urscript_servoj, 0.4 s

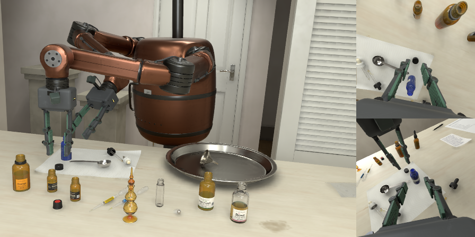R joints 107 12 -89 85 -132 60 -93, 596 269 82, 70 36 -62, 46 -89 0, 56. L joints 73 58 -54 77 84 -98 86, 700 372 67, 0 0 -100, 79 -61 0, 38. Torso joints 379. Camera 1019 1365 415, -59 -77 -23, -80 59 6
servoj([1.8712, 0.2098, -1.5539, 1.4847, -2.3092, 1.0457, -1.6151]) # right
rq_move(151) # right
servoj([1.2669, 1.0038, -0.9437, 1.3514, 1.4629, -1.7057, 1.4952]) # left
rq_move(184) # left
set_torso([0.379])

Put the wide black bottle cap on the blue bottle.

servoj([1.2137, 0.9882, -0.9534, 1.3545, 1.4313, -1.6538, 1.4936]) # left
rq_move(254) # left
